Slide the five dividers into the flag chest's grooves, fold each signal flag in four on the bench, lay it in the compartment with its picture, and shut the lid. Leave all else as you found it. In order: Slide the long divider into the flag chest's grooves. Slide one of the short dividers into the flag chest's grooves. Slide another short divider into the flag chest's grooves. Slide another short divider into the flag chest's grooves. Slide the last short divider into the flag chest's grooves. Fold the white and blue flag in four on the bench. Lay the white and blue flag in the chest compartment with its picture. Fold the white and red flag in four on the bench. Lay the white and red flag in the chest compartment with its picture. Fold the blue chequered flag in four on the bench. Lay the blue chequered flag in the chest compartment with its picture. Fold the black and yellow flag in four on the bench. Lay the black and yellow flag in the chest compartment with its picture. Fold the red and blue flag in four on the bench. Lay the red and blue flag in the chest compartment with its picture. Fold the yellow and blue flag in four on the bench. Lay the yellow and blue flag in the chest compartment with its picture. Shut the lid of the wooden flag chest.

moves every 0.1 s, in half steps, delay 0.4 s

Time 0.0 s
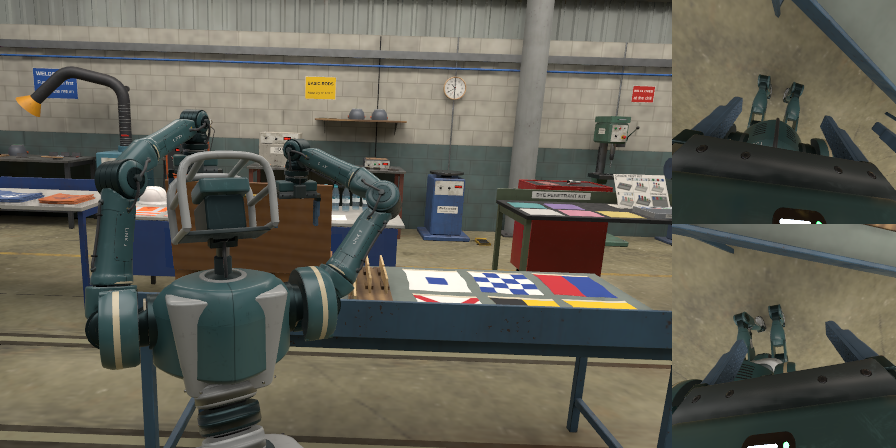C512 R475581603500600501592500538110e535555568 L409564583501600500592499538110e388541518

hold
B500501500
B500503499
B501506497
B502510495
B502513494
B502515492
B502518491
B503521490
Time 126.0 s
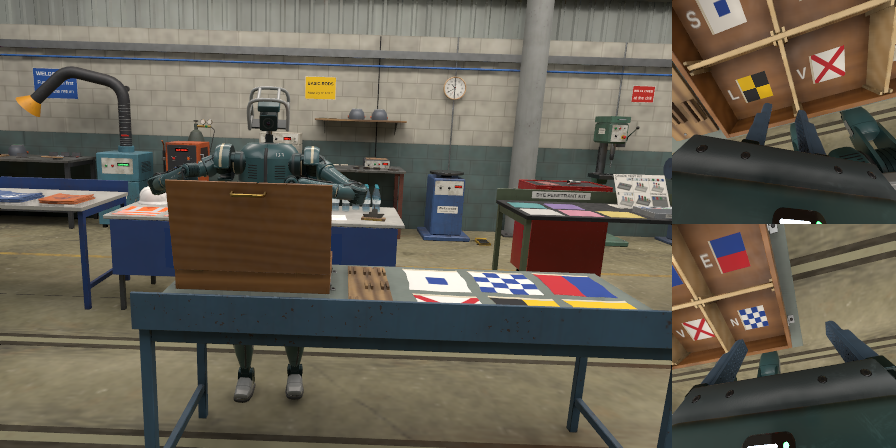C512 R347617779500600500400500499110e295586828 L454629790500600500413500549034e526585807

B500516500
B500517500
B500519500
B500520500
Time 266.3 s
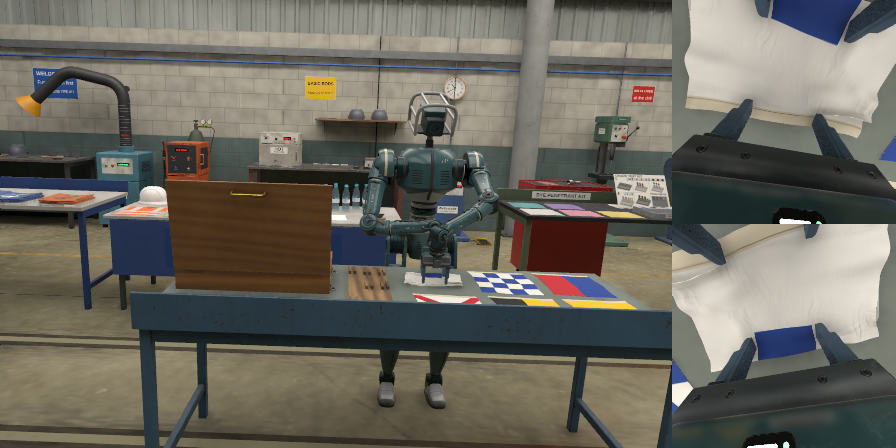C512 R613672785499599486400500509084e542623817 L611672760502599514600500492084e668588789

R500506500 L500506500
R500508500 L499508502
R500508500 L499508502
R501506498 L500508500
R501508498 L500508500
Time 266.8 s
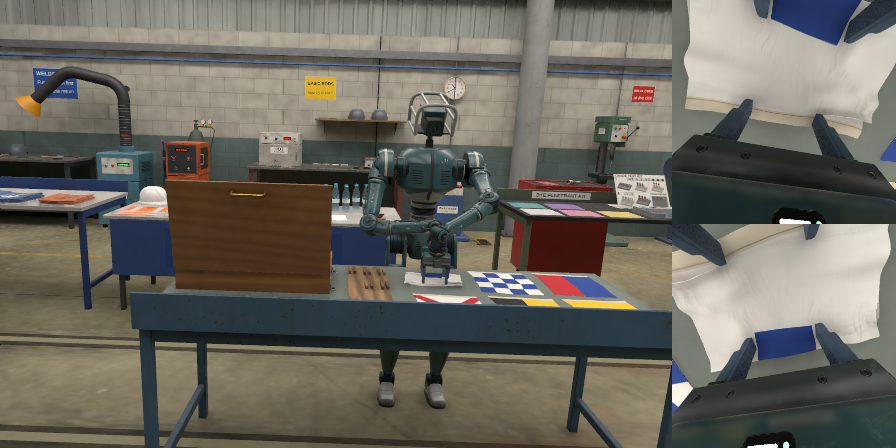C512 R613672785499599486400500509084e542623817 L611673760501599514600500492084e668588789

L500508500
L500510500
hold
R498506499
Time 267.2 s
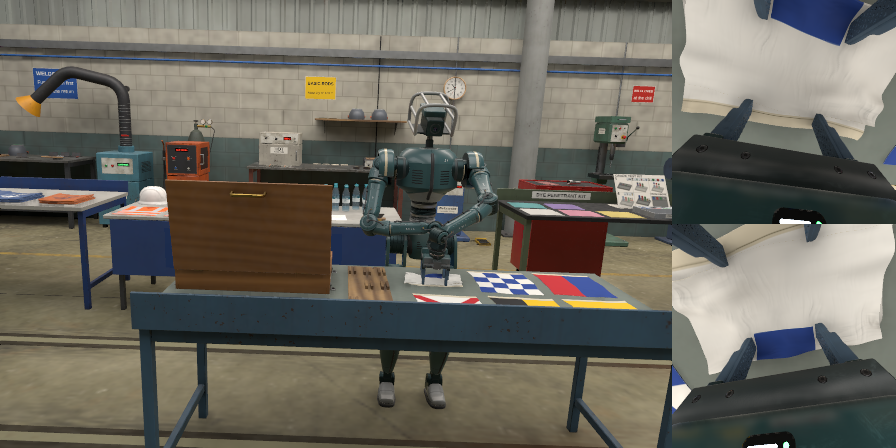C512 R613673785499599486400500509084e543623818 L611674761502599514600500492084e668589790

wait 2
R498508499500500500490 L502510501500500500490
R498508499500500500490 L502508501500500500490
R498506499500500500490 L502506501500500500490
L502506501500500500491
R500508500500500500497
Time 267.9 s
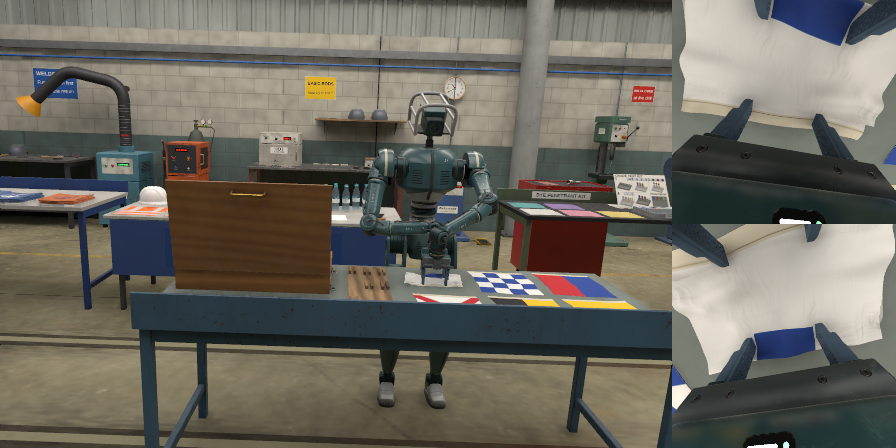C512 R613673785499599486400500509083e542623818 L611674761502599514600500492084e667590790

hold
L502508501
hold
R497506501
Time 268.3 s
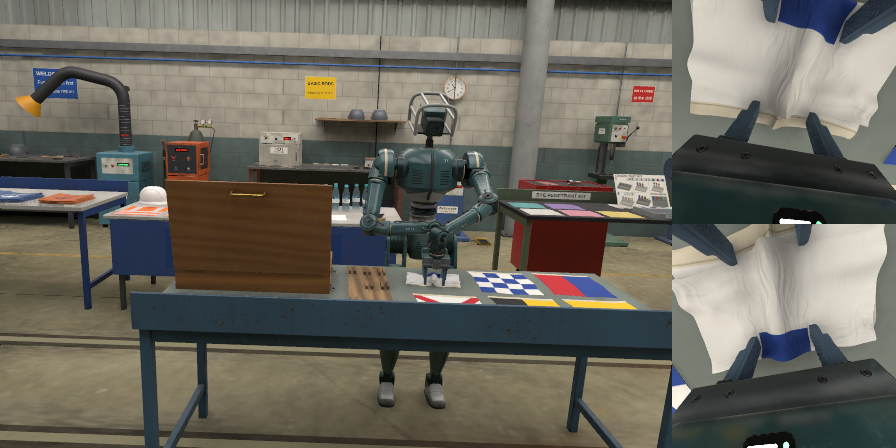C512 R613673785499599486400500509066e542623818 L611674761501599513600500492065e668589790

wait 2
R500506500500500500490 L502508501502498501490
R500508500500500500490 L502508501502498501490
R500508500502500501490 L502508501503500499490
R497508501502500501490
R497506501 L502506501500500500500
L502508501500500500490
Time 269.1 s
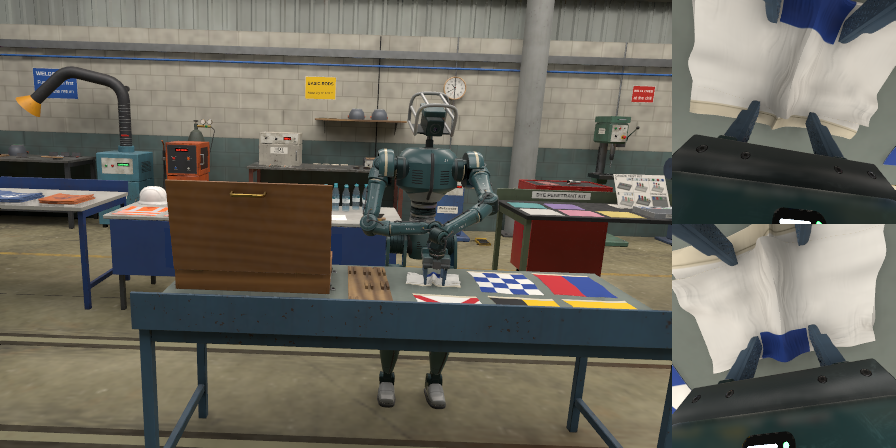C512 R613673785499599485400500509058e542623818 L611674761501599513600500492065e668590790

R498508499500500500500
hold
hold
hold
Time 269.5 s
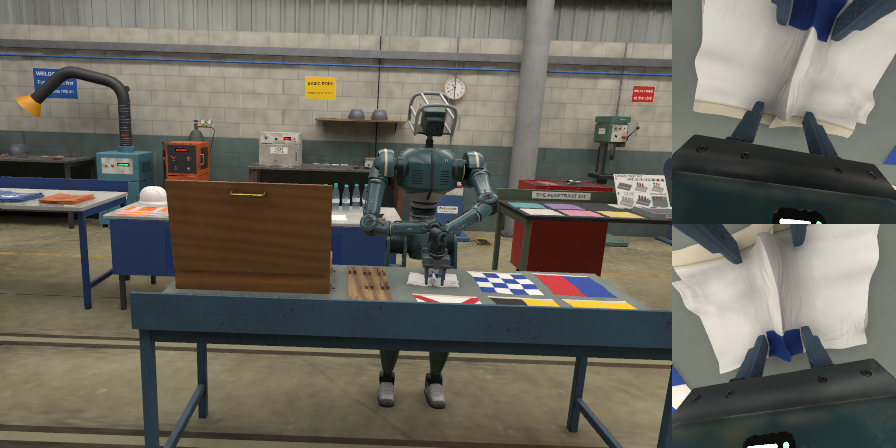C512 R613673785499599486400500509048e543623818 L610674761501599513600500492051e668590790

R498508499500500500490 L502506501500500500490
R498508499500500500490 L502508501500500500490
R497508501500500500490 L503508499500500500492
R499506502
R499508502500500500497
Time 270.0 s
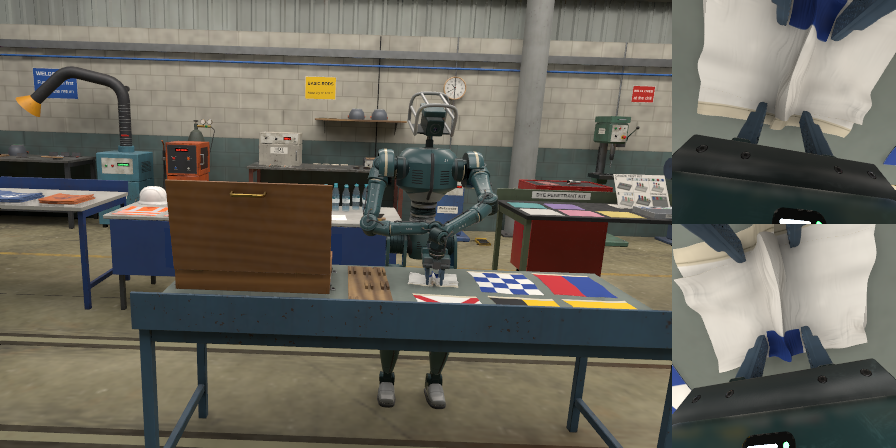C512 R613673785499599486400500509047e543623818 L610674761501599513600500492042e668590790

hold
L502506501
hold
hold
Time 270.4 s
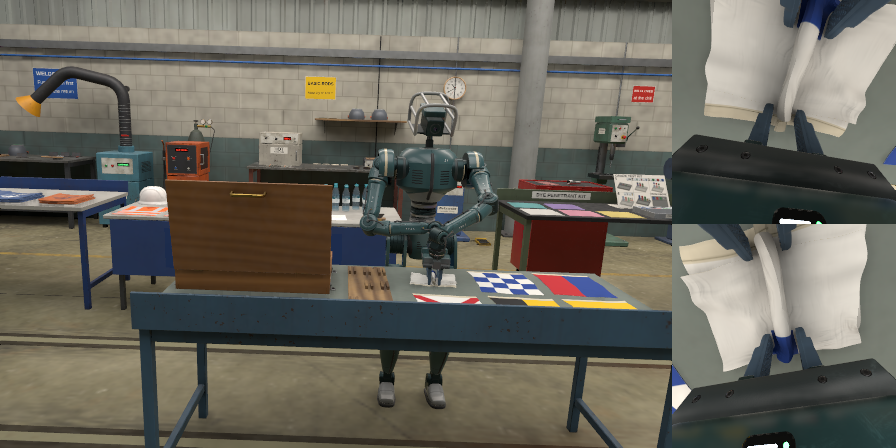C512 R613673785499599486400500509030e542623818 L610674761501599513600500492030e668590790

hold
R500508500502500501470 L502508501503500499490
L502506501503500499490
R497506501 L502506501500500500490
R497506501 L503508499500500500490
L503506499500500500490
L502506501500500500494
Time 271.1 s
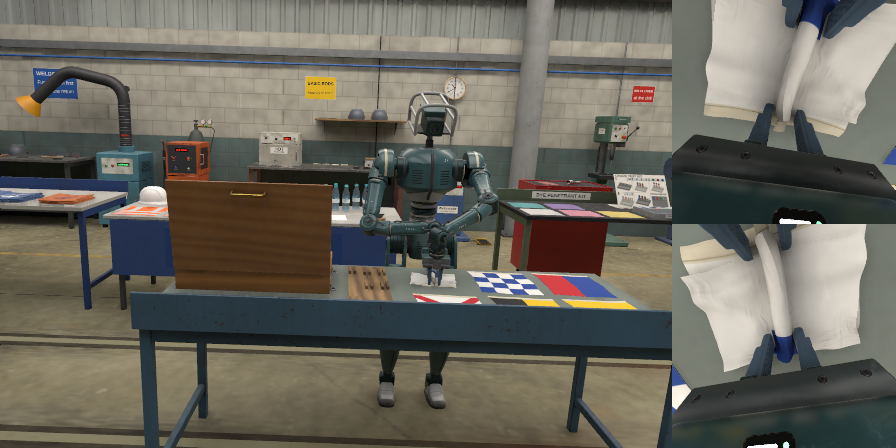C512 R613673785499599486400500509029e543623818 L610674761501599513600500492027e668590790

L502506501500500500495
hold
hold
L503508499
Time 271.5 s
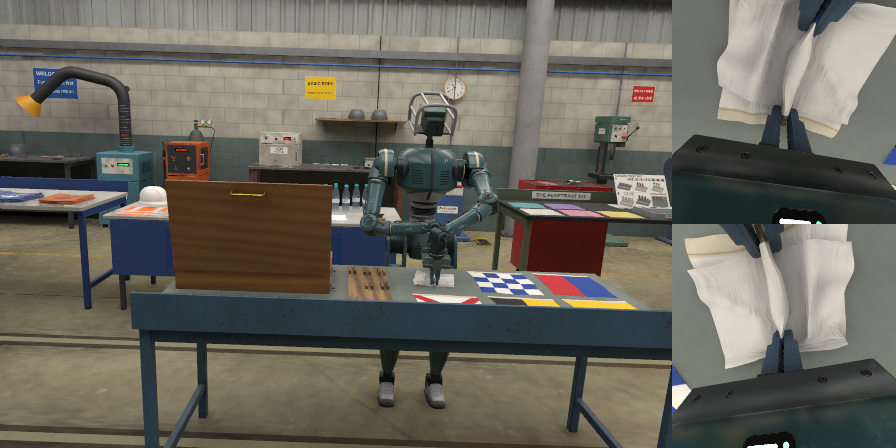C512 R613673785499599486400500509004e543623818 L611674761501599513600500492010e668590790

hold
hold
L503506499
R498508499
hold
hold
R498506499 L503508499
hold
hold
L503506499
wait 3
L503508499
R500508500
hold
L503506499
hold
R497506501
hold
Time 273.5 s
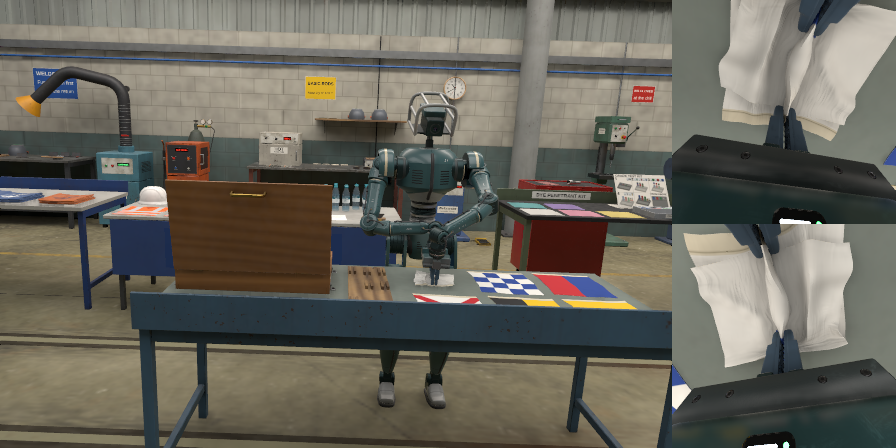C512 R613673785499599486400500508004e543623818 L610674761501599513600500492004e668590790

L503508499
hold
L503506499
R500508500
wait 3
R497506501 L503508499
hold
hold
L503506499
R500508500
hold
hold
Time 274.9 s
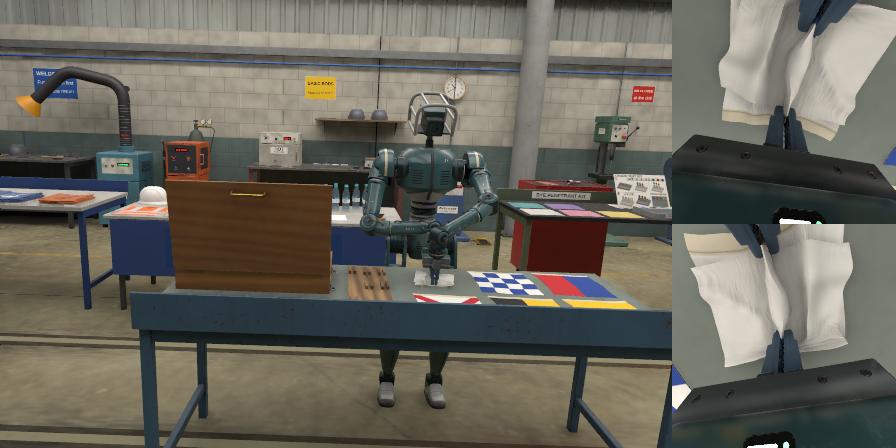C512 R613673785499599486400500509004e542623818 L610674761501599513600500492004e668590790

hold
R497506501 L503508499
hold
hold
L503506499
R500508500
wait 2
R497498501 L503496499
R497486501 L501484498
R500470500 L499466497
R500454500 L501452498
R497442501500496500500 L504440497503496499500
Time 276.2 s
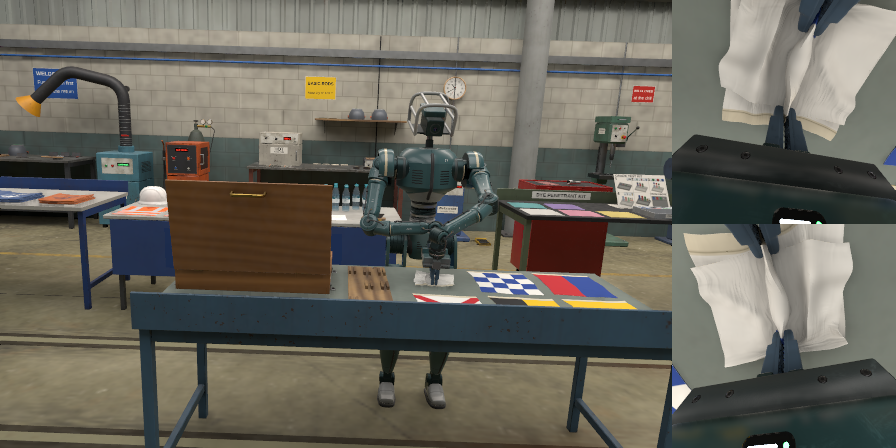C512 R613673785499599486400500508004e543623818 L610674761501599513600500492004e668590790

R496432500500492500500 L504430495503492499500
R493430496500484500500 L507428495500484500500
R490432493500476500500 L512432493500476500500e529458490
R490452493502472501500 L516452494500472500500
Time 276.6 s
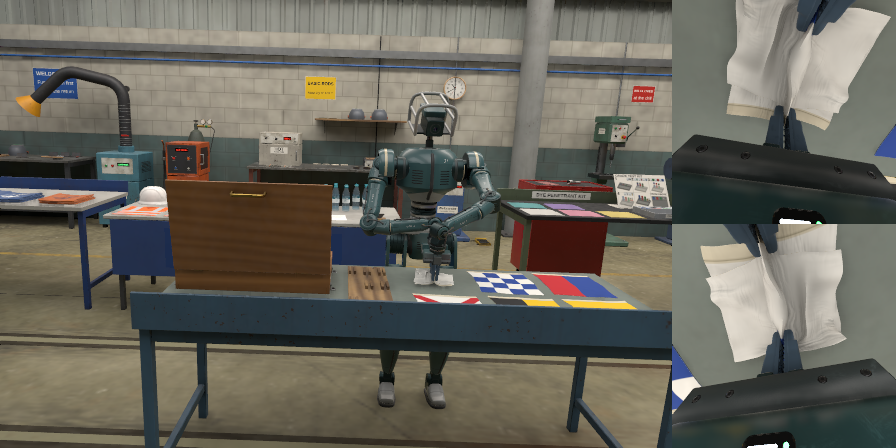C512 R613667785499599486400500508004e542622816 L611668761501599513600500492004e670587789

R488472492502470501500 L514470494500470500500
R488486492500468500500 L515486496502468501500
R489492490500468500500e475480488 L513494495502468501500
R489496490500470500500e477480489 L515498496500470500500
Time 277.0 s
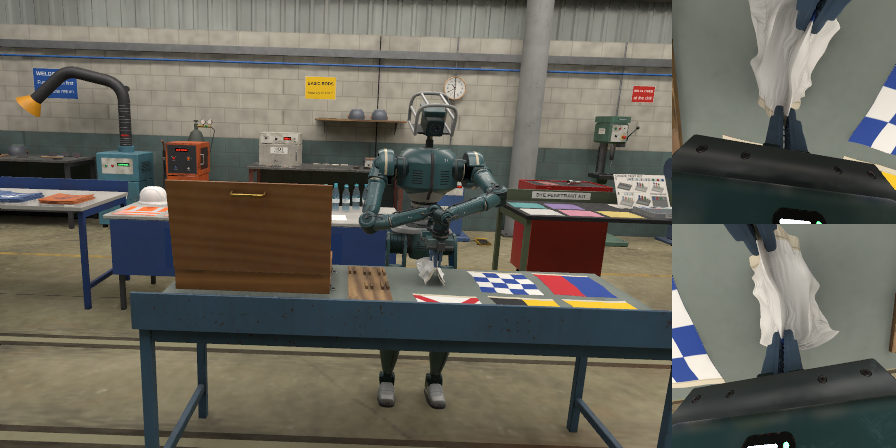C512 R611651784501599486400500494004e540617811 L613651759499599514600500506004e678577786

R487500489500470500500 L514498498500470500500
R488500488501468498500 L514498498501468498500
R488500488501468498500 L512500499501470498500
R489500486500470500500 L513500500500470500500
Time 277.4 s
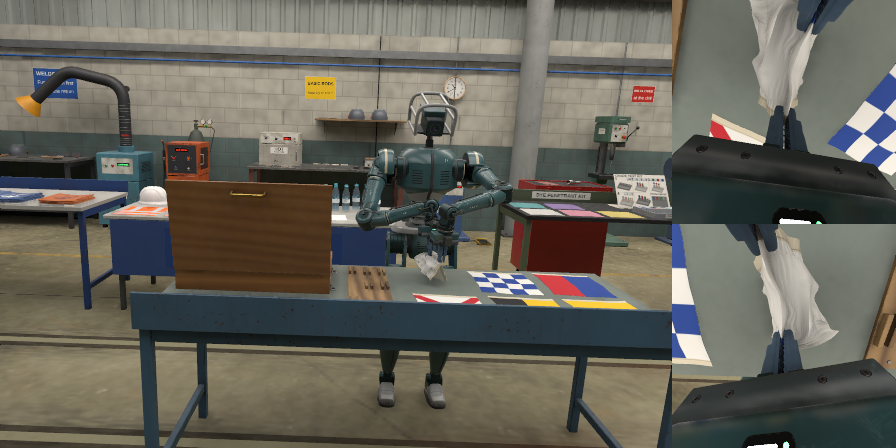C512 R609648783504599486404500473004e537614809 L616648758496599514596500527004e681576786

R491500487500470500500 L513500500500468500500
R491500487500470500500 L513498500500470500500
R489500486500470500500 L511498501500470500500
R490500484500468500500 L510500503500468500500
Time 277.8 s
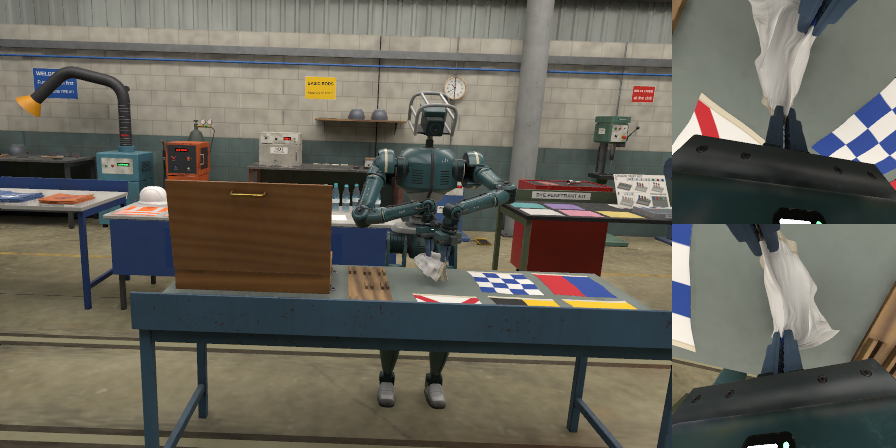C512 R606648780507599488412501452004e532611807 L619648758494599513588499548004e685577787

R493500483500468500500 L512500503500470500500
R493498483500468500500 L512500503500470500500e518496504
R493498483500470500500 L510500503500470500500e518494504
R493500483500470500500 L507498504500470500500e516494503
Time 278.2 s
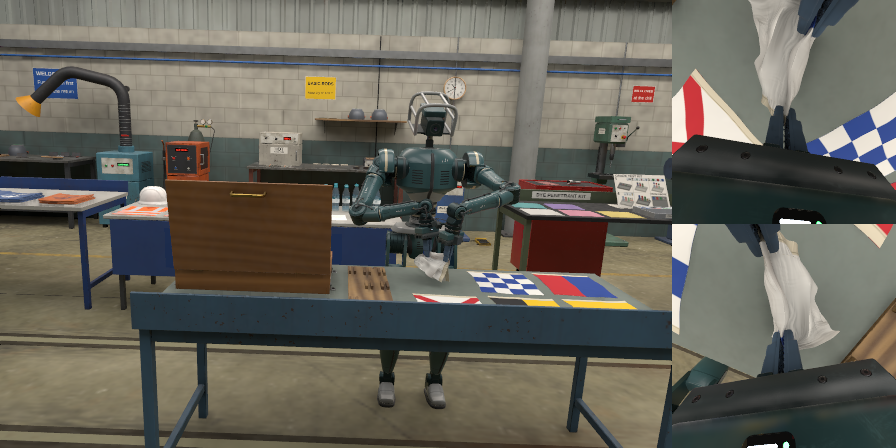C512 R604647777510599490425500433004e529608806 L621647758491599511574499567004e690577788

R495500482500468500500 L509498504500468500500
R495500482500468500500 L507500504500468500500
R495500482500470500500 L506500505502470501500
R496500480500470500500 L505500507500470500500
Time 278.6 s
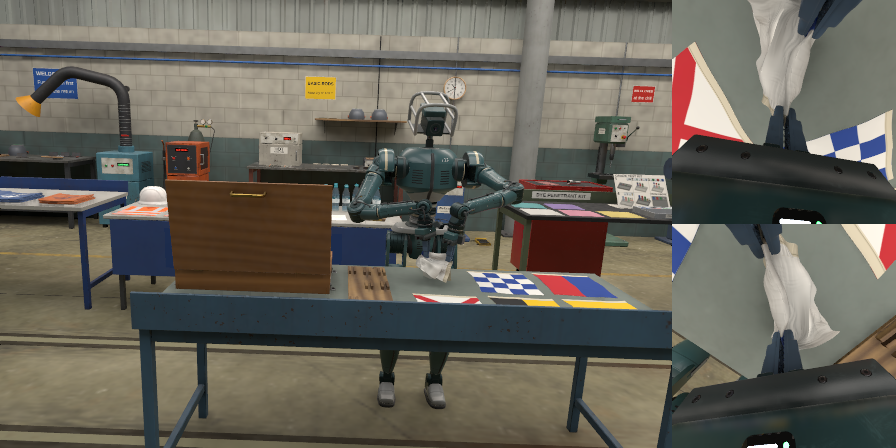C512 R602647773512599492443500418004e527604804 L624648759489599508557499583004e694577789

R496500480500468500500 L505500507500470500500
R498498481500468500500 L505500507500470500500
R498498481498470499500 L504498506500470500500
R500500482500474500500 L502500505500472500500
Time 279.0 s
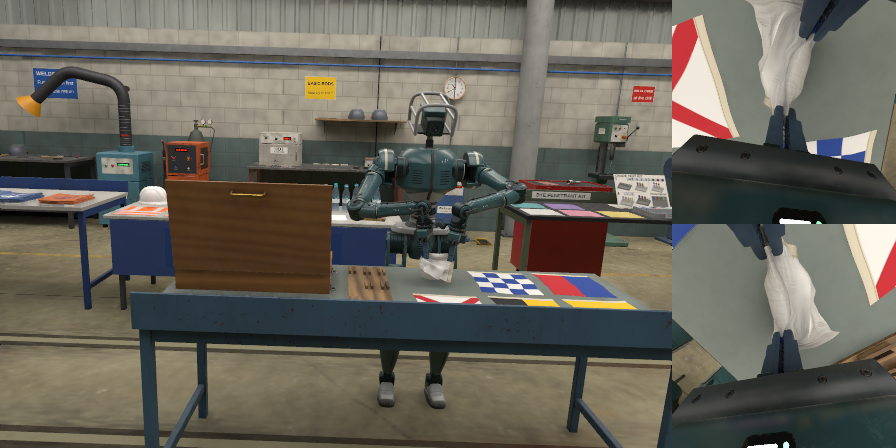C512 R601647769513599496466500406004e526601802 L625647760487599505533499594004e698577791

R501500485500478500500 L502500505500478500500
R501500489500484500500 L503500504500484500500
R501500494500488500500 L501500503500488500500
hold
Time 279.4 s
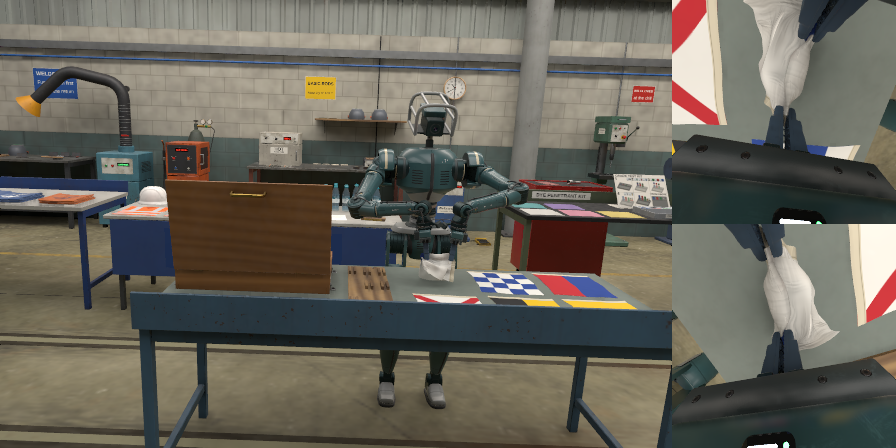C512 R601647765514599498486500401004e527599800 L626647762487599502513499599004e700577792

hold
R498500499
hold
hold
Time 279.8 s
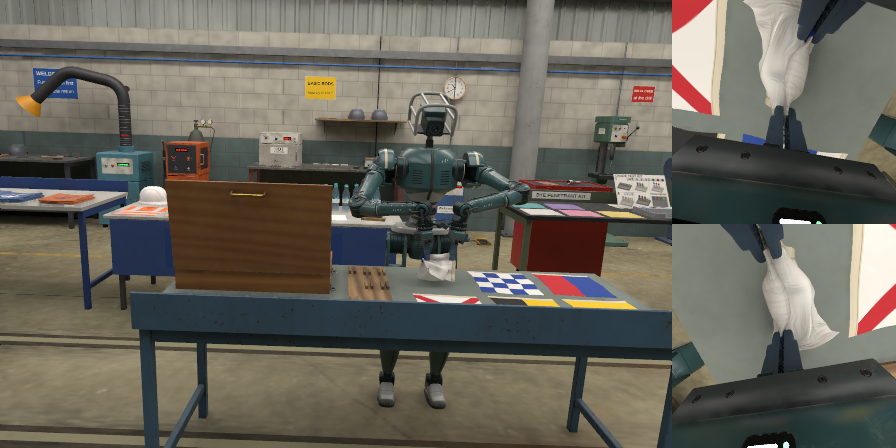C512 R601647763514599500499500400004e528598799 L626647762487599500500500600004e701577792

R500500500500498500500
hold
hold
hold
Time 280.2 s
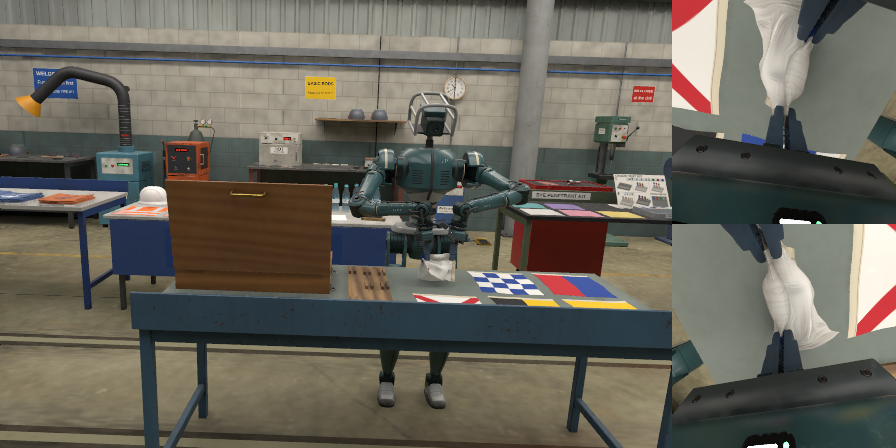C512 R601647762514599500500500400004e528598799 L626647762487599500499499600004e701577792

R500500500496500498500 L500500500497500501500
R502500501492500498500 L500500500493500501500
R502502501488500501500 L502502501488500501500
R501504503484500501500 L501504503484500501500
R501504503480500499500 L499506502479498501500
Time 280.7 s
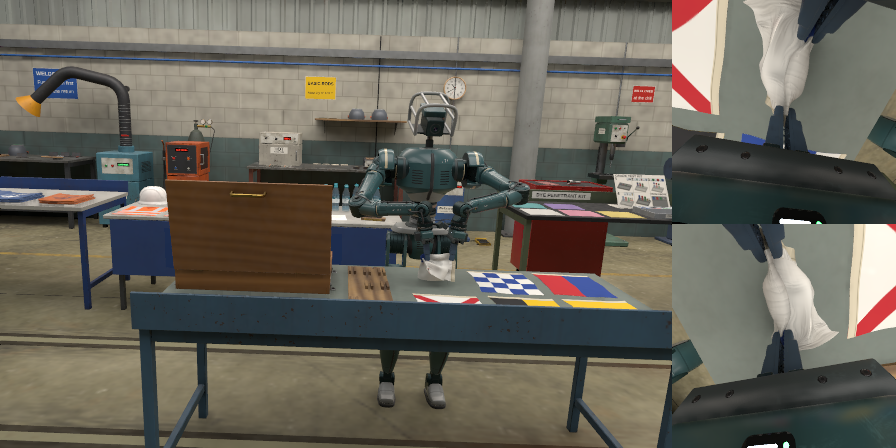C512 R601647762514599500501500400004e528598799 L626647762487599500499500600004e701577792

R499506502478500500500 L499506502476498499500e507498504
R499506502476500499500 L499504502476500499500
R502504501476500499500 L499504502475500501500
R500508504475500501500 L500510504475500501500
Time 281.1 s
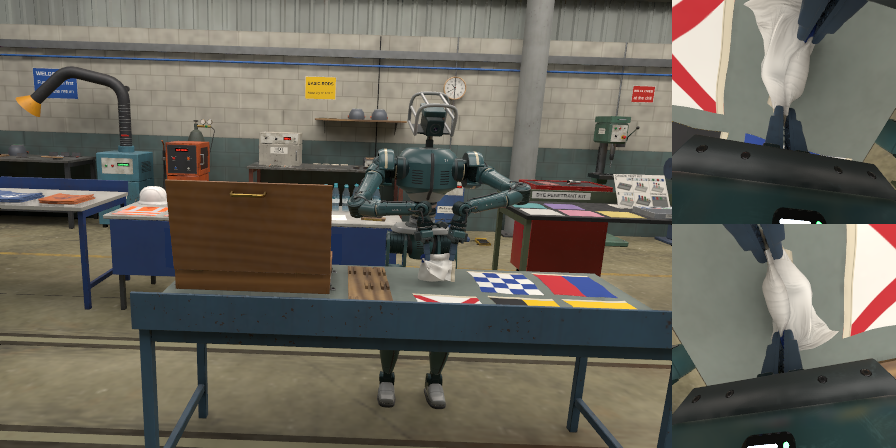C512 R601647762514599492500491400004e526599800 L627648763486599492500508600004e702577793

R501510507475500501500 L501512507475500501500
R502518514475500501500 L501518516477500502500
R500524522478500500500 L500524522478500500500
R501528530482500500500 L500528527482500500500
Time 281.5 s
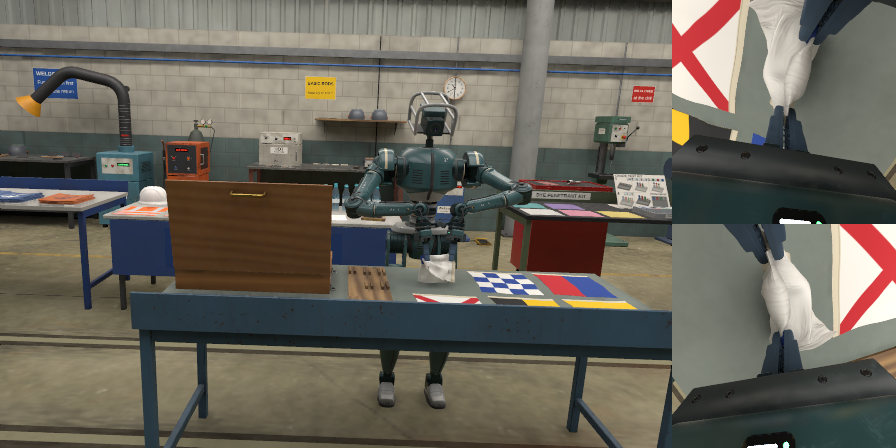C512 R601649763514596475500475403004e523600803 L626649763487596474499526597004e704578794

R502532532485500499500 L498532532486500502500
R502534532487500498500 L501534534488500501500
R501532534489500499500 L501534534489500499500e496528509
R499532535493500501500e498516517 L499532535493500501500e492526507
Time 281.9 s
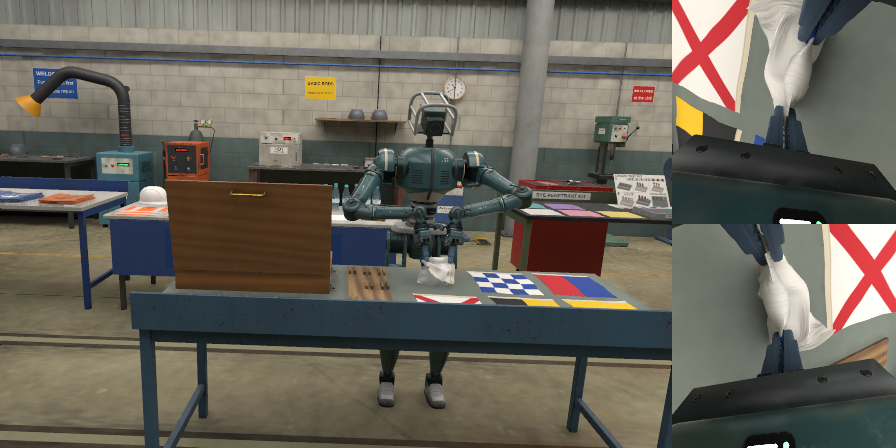C512 R601653767514589457500456410004e520605809 L626653767487589456499544590004e706584797

R500532536495500502500 L500532536496500500500
R500530536 L502532537
R501530538 L499532538
R499528533 L499528533
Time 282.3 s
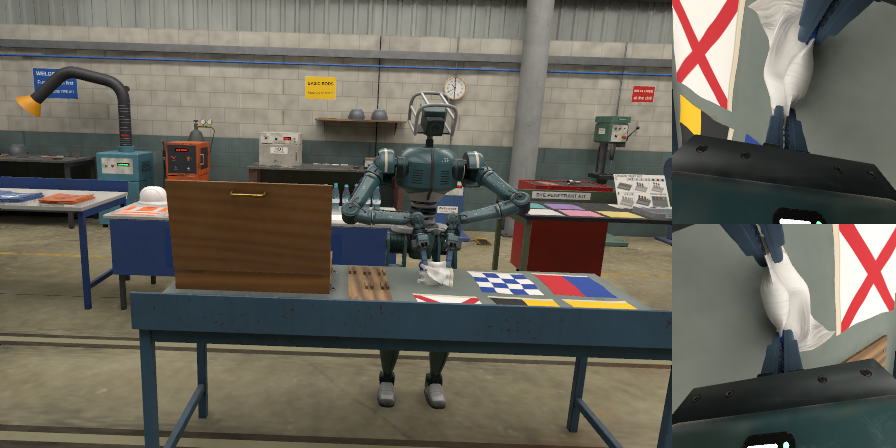C512 R602659773515585450500449414004e519609813 L626660773486585449499551586004e705590799

R500522527 L500522527
R501516521 L501516521
R502512514 L500510513
R501506507 L500506509
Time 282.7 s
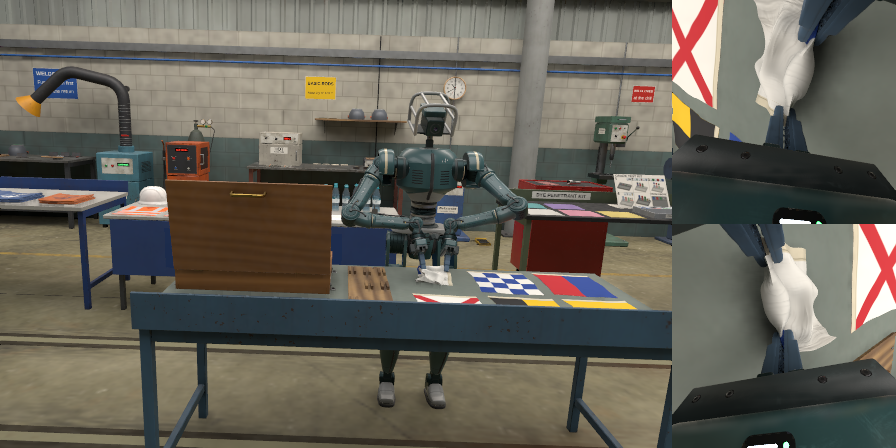C512 R601666781514584448500447415004e519613817 L626667781486584448499553585004e704596802

hold
hold
hold
hold
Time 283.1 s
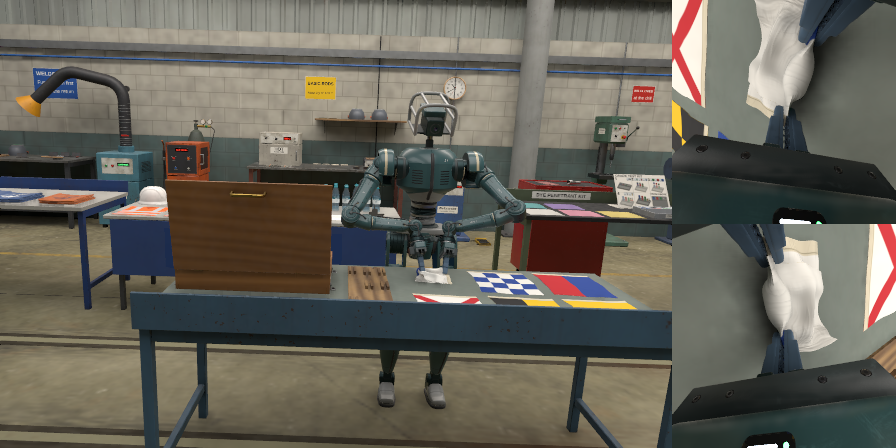C512 R601670786514584448501447415004e519615820 L626670786486584448499553585004e703599803

R498500499500500500521 L500500500500500500520
hold
hold
hold
hold
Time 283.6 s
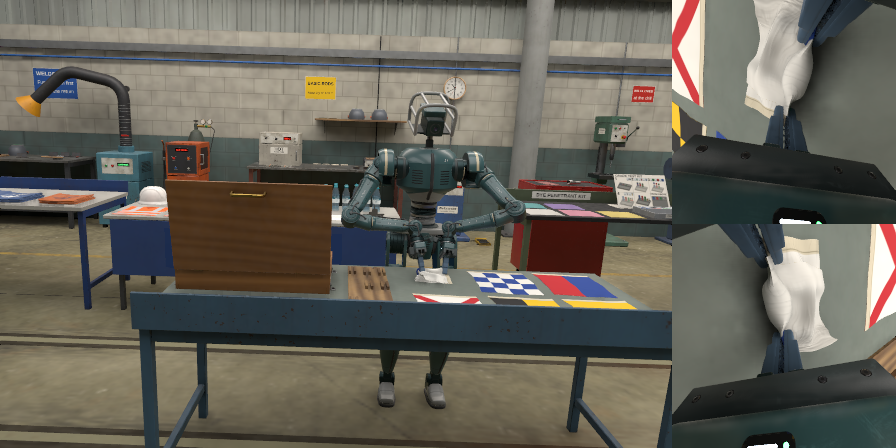C512 R601670786514584448500447415004e519615820 L626671786486584448499553585005e703599804

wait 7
R501494507503500499522 L500494504502500501522
R499486515505500498500 L500486513504500500500
R499478520509500500500 L501480521509500500500
R500476522515500501500 L500476522514500498500
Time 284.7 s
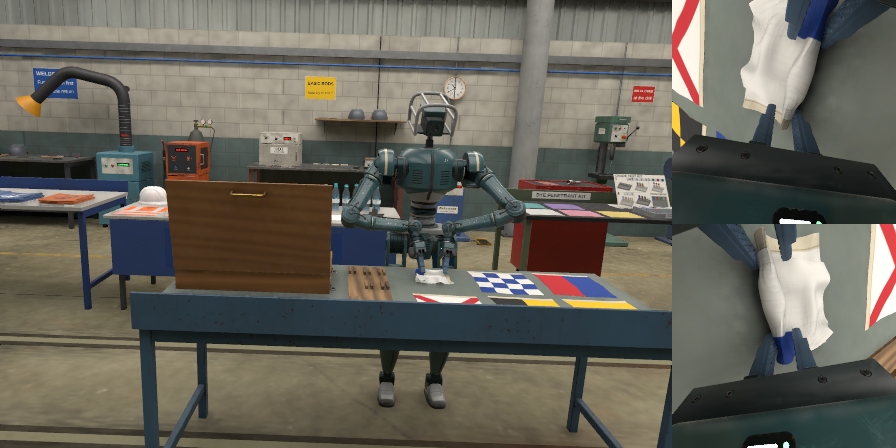C512 R601670786514584448500447415025e519615820 L626671787486584448499553585024e703599804

R500480518522500500500 L501480516522500500500
R499486511529500501500 L500486509528500498500e505470485
R498490504531500500500 L500490504531500500500e503468484
R499492502531498500500 L499492502531500500500
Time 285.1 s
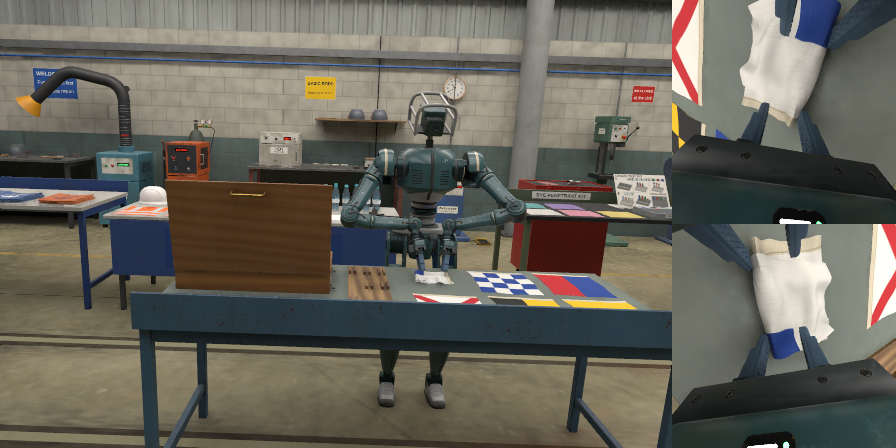C512 R601668789515586451500450413047e518614820 L626668789486586451499550587045e704598803

R499494502531498500500 L500494500531500500500
R500494500531500500500 L497494501531500500500
R500494500528500498500 L498494499527500500500
R500494500522500500500 L498494499522500500500
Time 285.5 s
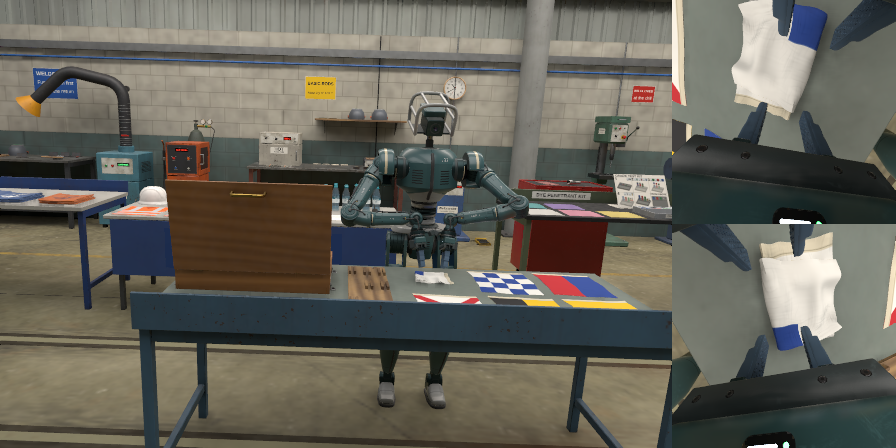C512 R601664792514594469500468405047e519612816 L626664792486594468499532595046e705593801

R498496499518500500500 L498496499518500500500
R500498500512500499500e503490490 L499498502512502499500
R500498500
R498500499502500501500 L500500500502500501500
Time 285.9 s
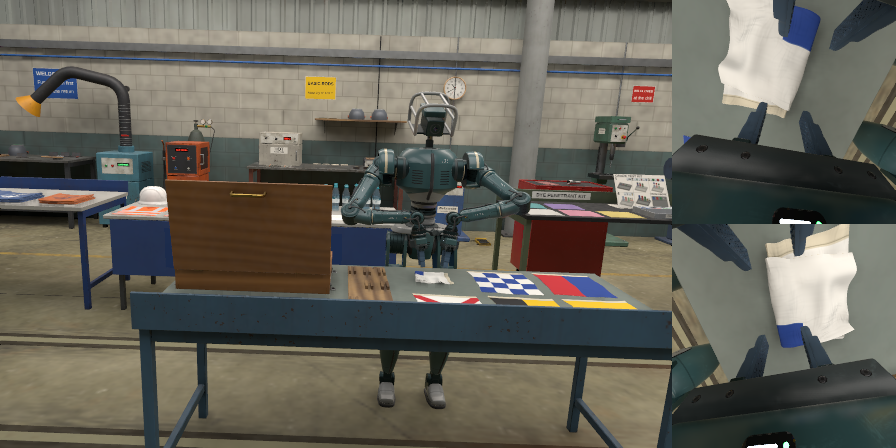C512 R601663792515598491501491400047e520609813 L626663792486599490499510599046e706589799

hold
hold
hold
R500508500497500501500 L500510500498500499500
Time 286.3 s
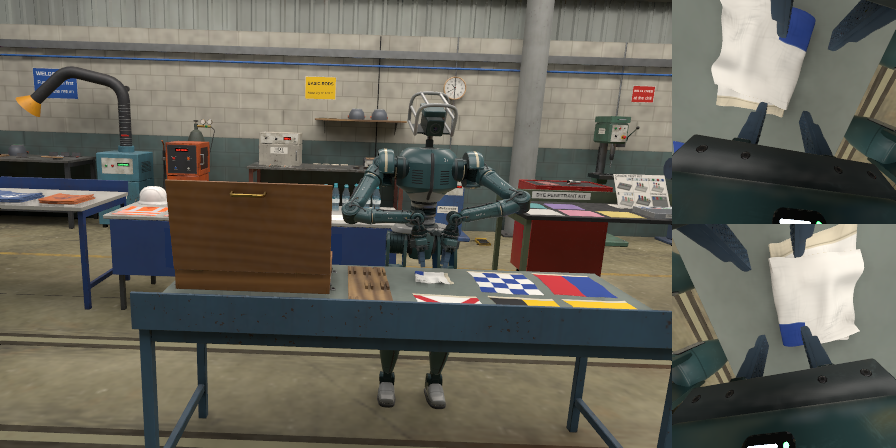C512 R601662792515599500501500400047e520608811 L626662792486599499500501600046e705587798

R498520499494500499500 L498520499494500499500
R496532498491500500500 L495532497491500500500
R495540496490500502500 L493538496491500500500
R497536496491500500500 L495534497491500500500
